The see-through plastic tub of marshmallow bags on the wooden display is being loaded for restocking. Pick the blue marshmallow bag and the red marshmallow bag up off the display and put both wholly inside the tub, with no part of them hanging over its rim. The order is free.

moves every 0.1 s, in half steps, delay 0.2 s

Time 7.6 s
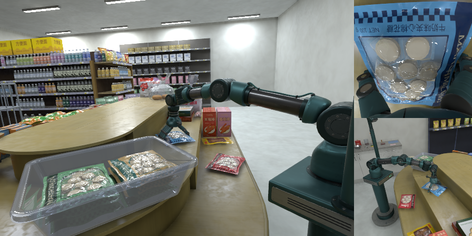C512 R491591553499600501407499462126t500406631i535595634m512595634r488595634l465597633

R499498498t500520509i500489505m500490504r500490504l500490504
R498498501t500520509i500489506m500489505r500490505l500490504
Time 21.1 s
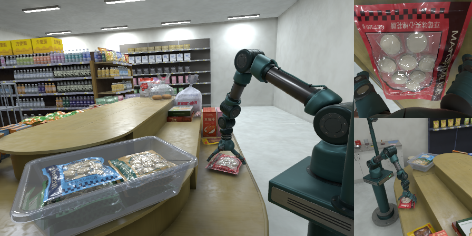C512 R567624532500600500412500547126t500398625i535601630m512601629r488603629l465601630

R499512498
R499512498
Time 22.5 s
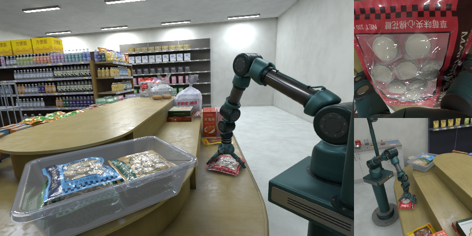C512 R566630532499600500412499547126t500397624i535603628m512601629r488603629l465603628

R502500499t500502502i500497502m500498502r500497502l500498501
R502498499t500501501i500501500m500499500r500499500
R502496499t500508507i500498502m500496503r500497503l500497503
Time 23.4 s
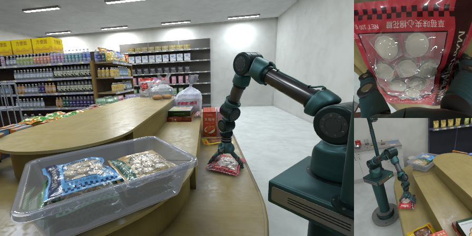C512 R567628532500600500412500547126t500411634i535594634m512593635r488594635l465593635

R498496501t500516508i500491504m500492504r500491504l500491504
R498496501t500516507m500493504
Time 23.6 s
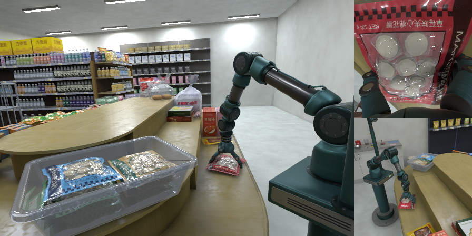C512 R567627532500600500412500547126t500417638i535590637m512588637r488590637l465588637

R498498501t500515506i500493503m500493503r500494503l500493503
R500498500t500518507i500491505m500491505r500492505l500491505
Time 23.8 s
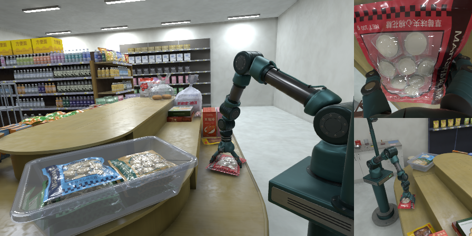C512 R567627532501600500412501547126t500421640i535586639m512585639r488585639l465584639

R500498500t500523508i500486508m500487507r500487507l500487508
R500498500t500525508i500485508m500486507r500485507l500485508
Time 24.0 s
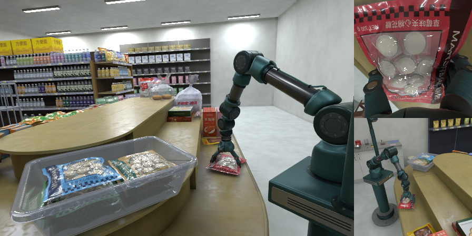C512 R567626532501600500412501547126t500425643i535582640m512581641r488582641l465580641

R498498501t500528505i500483506m500483505r500483506l500483505
Rl500486503
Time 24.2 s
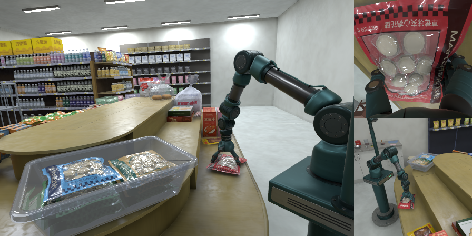C512 R567625532501600500412501547126t500429645i535577644m512575644r488577644l465575644

Ri500491502r500491502
Rt500517501
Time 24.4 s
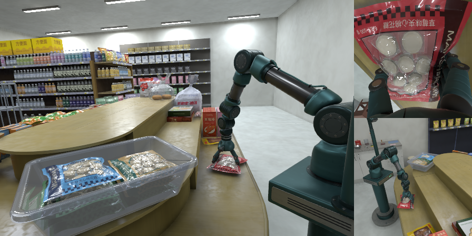C512 R567625532501600499412501548117t500434647i535570647m512569647r488570647l465570648

R497506499t500512500m500498500r500497500l500497500
Rt500508500i500497500
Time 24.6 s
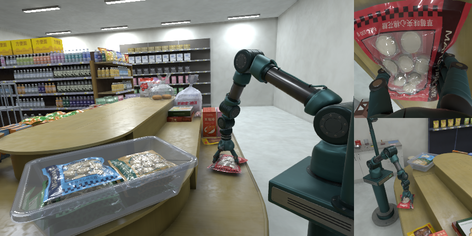C512 R567624532501600499412502548101t500442649i535563649m512561649r488562649l465561649

Rt500502499i500499499m500500499r500500499l500499499
Rt500499499m500501499l500500499
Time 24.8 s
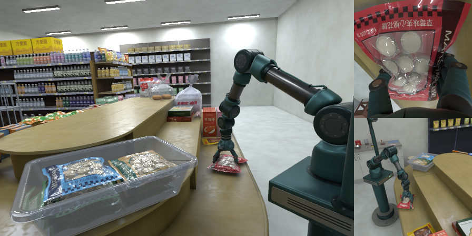C512 R567624532501600499412501547099t500444649i535562649m512560649r488561649l465561649

R500504500t500498498m500501499r500500499
R500494500t500508500i500495500m500496500r500496500l500495500
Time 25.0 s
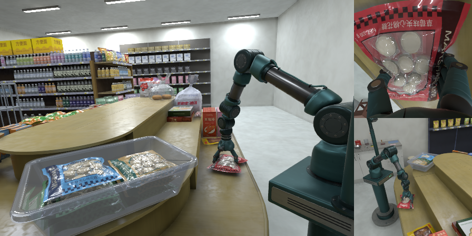C512 R567624532501600500412501547098t500444648i535562649m512560649r488561649l465561649

R499480498t500520500i500490501m500491501r500491501l500490501
R497458495t500524500i500489501m500490501r500490501l500489501
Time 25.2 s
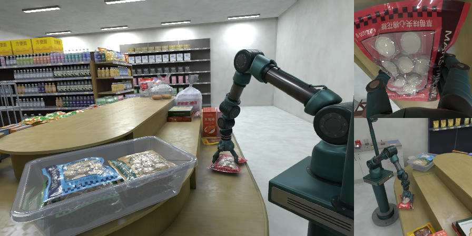C512 R566625532501600500412501547102t500441647i535563648m512561648r488562648l465562648

R495444491t500519499m500492500r500492500
R490426482t500512499i500494500l500494500
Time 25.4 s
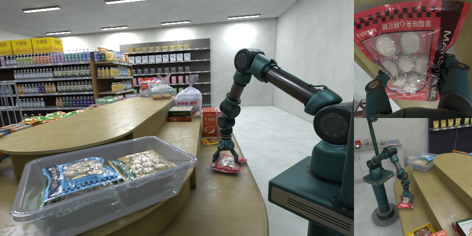C512 R567624532500600500412500547099t500443647i535561648m512559648r488560648l465560648

R485416472t500504498m500498499
R478406460t500499499i500497499r500499499l500498499
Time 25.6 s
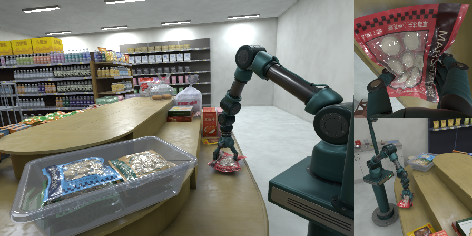C512 R566619531500600500412500547083t500453647i535556648m512554648r488555649l465555648

R474402448t500496499l500498499
R467404440t500496499m500499499r500499499
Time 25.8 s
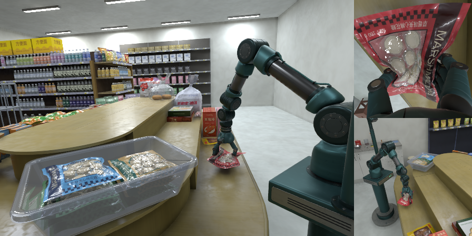C512 R565612529500600500412500547077t500457647i535554648m512551648r488552648l465552648

R465408435i500497499
R460412431499494498500t500498499l500498500
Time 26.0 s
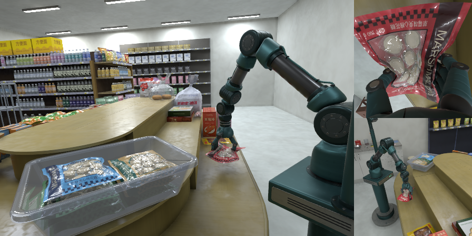C512 R562600523500600501412499547081t500453646i535553647m512551648r488552648l465552647

R456414428499488498500i500498500
R451420427498482501500t500500499
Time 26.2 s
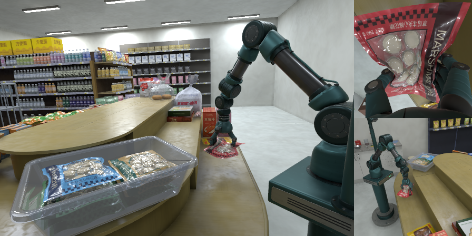C512 R559591517500600501412499547083t500450646i535553647m512551647r488552647l465552647

R448422426498480501500t500500499
R444426426498476501500
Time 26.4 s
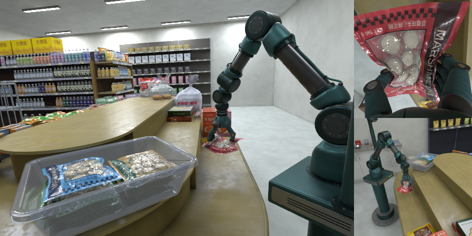C512 R556585512500600501411500545085t500448645i535552646m512551647r488552647l465551647

R440428428500476500500
R436430428500474500500
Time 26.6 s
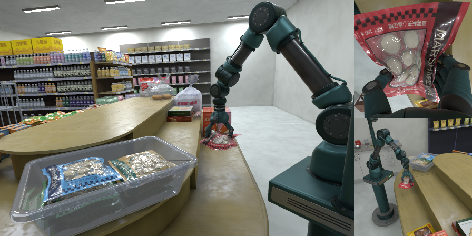C512 R550575502500600500407500538087t500446645i535553647m512551647r488552647l465551647

R431434428499472498500t500502500
R429438427497470499500i500499500
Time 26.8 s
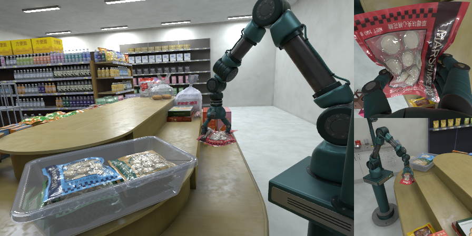C512 R546569497500600500405499532087t500446644i535553647m512551647r488552647l465551647

R426440427498468501500
R427442428498468501500
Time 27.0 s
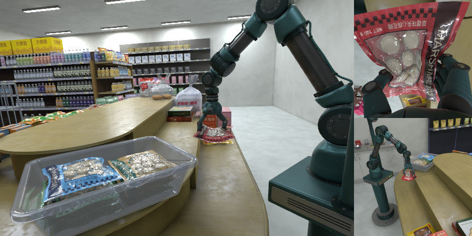C512 R539563490500600501403500523088t500445644i535553647m512551647r488552647l465551647

R424446427500468500500
R420454425500470500500
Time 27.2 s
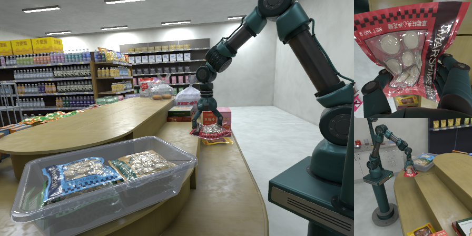C512 R530555481500600500401500510088t500445644i535553647m512551647r488552647l465551647

R418460421500470500500
R418468421498468501500
